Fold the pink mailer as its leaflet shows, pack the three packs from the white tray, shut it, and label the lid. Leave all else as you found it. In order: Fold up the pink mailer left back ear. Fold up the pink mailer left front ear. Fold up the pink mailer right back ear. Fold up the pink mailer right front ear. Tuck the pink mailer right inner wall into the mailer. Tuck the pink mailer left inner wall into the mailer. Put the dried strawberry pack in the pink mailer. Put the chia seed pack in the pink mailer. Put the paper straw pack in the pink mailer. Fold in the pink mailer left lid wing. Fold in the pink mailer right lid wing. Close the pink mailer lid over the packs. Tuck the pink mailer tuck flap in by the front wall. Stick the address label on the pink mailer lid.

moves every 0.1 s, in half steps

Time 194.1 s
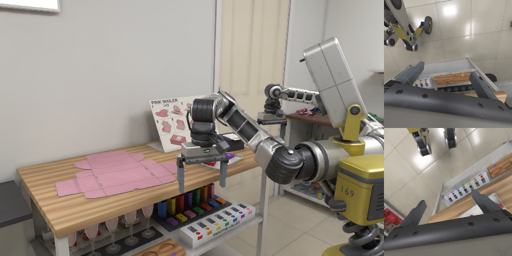C514 R586590551500600500405500470110e658547552 L507589435500600500405500470110e528542504

hold
R500496500 L500496500
R500488500e500488500 L500488500e500488500
R500478500e500476500 L500478500e500476500
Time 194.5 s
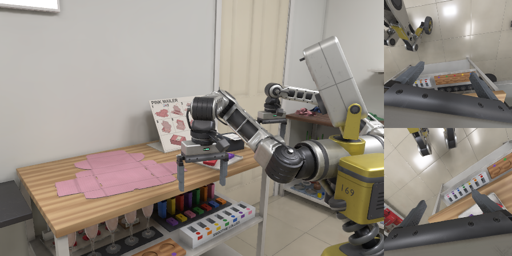C514 R586588551500600500405500470110e657546552 L507587435500600500405500470110e528541504

R500466500e500466500 L500468500e500466500
R500458500e500460500 L500458500e500460500
R500448500e499454498 L500448500e502454499
R500450500e499454498 L500450500e502456499
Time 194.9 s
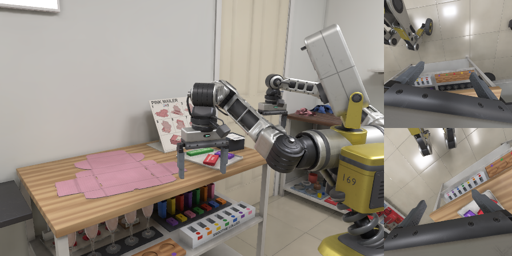C514 R586580551500600500405500470110e657538552 L507579435500600500405500470110e528532504

R500456500e500458500 L500456500e500458500
R500460500e500458500 L500460500e500458500
R500460500e500458500 L500460500e500458500
R500458500e500458500 L500458500e500458500
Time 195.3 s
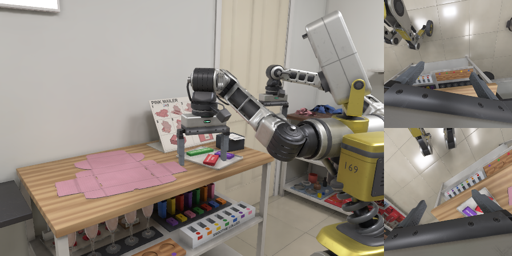C514 R586569551500600500405500470110e657528552 L507568435500600500405500470110e528523504

R500456500e500458500 L500456500e500458500
R500460500e500460500 L500460500e500460500
R500464500e500462500 L500464500e498462501
R500462500e500460500 L500462500e500460500
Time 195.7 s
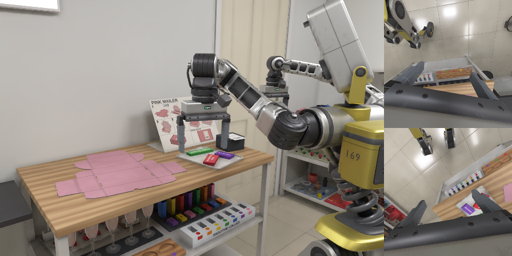C514 R586560551500600500405500470110e657520552 L507560435500600500405500470110e528514504

R500460500e500460500 L500460500e500460500
R500458500e500460500 L500458500e500460500
R500460500e500460500 L500460500e500460500
R500462500e500460500 L500462500e500460500
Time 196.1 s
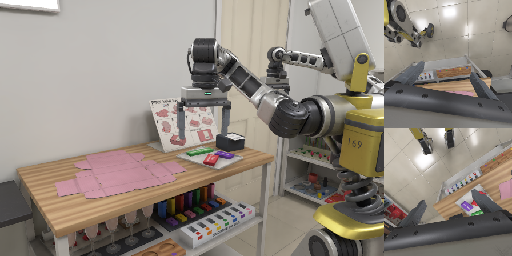C514 R586552551500600500405500470110e657511552 L507551435500600500405500470110e528506504

R500460500e500460500 L500460500e500460500
R500460500e500460500 L500460500e500460500
R500462500e501462502 L500462500e498460501
R500470500e502462504 L500470500e498462501
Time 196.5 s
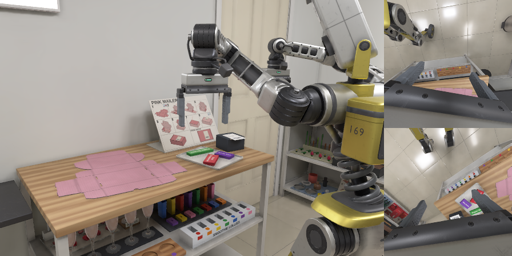C514 R586543551500600500405500470110e657502552 L507543435500600500405500470110e528497504

R500478500e502472504 L500480500e498470501
Re501486502 L500490500
hold
hold
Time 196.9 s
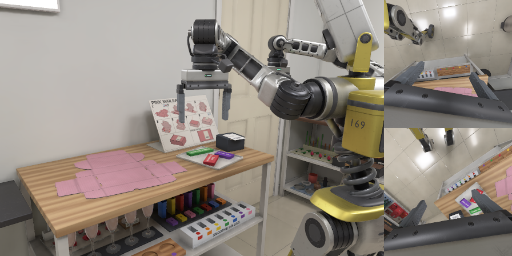C514 R586542551500600500405500470110e658499552 L507541435500600500405500470110e528493504

hold
hold
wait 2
R498500494497502503500
R492502486492506506500e504500500
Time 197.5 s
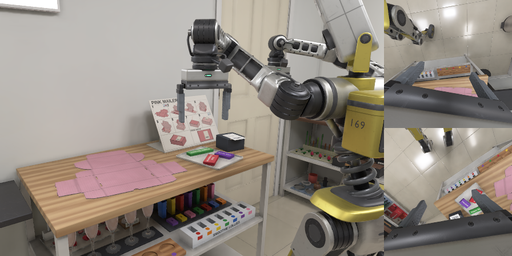C514 R586541550498600498404498471110e658499553 L507541435500600500405500470110e528493504

R489506479484508509500e506498499
R483506470481512512500e510500502
R480504463476518515500e514500503
R474500455469522518500e517500504
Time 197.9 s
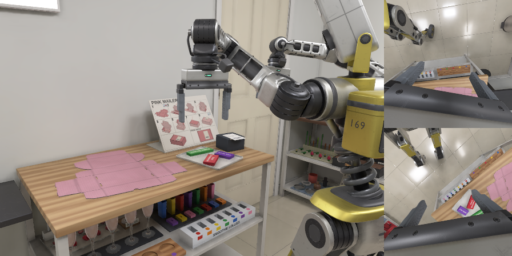C514 R582543543488598483403485483110e660499553 L507541435500600500405500470110e528493504

R470494450463526520500e519500505
R468488446456532519500e521500504
R466480445450540520500e524502505
R460468448443546518500e528502505
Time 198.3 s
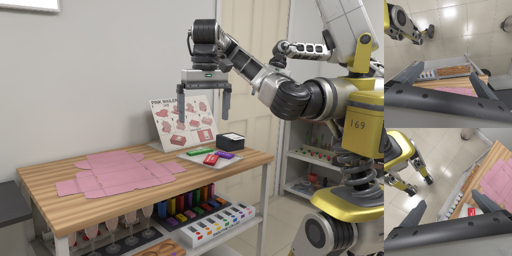C514 R575539532467584458406471517110e664499554 L507541435500600500405500470110e528493504

R457458455437550516500e528502505
R455450467432556514500e530504504
R454442485426562510500e534504503
R455436506418568507500e534504503
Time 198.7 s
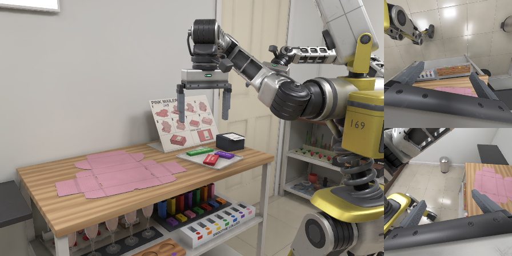C514 R565528526438553442427486567110e670499554 L507541435500600500405500470110e528493504

R457436532414572502500e536504502
R462444558410576498500e536506502
R470458583406580495500e538506501
R484480605403582492500e538506501
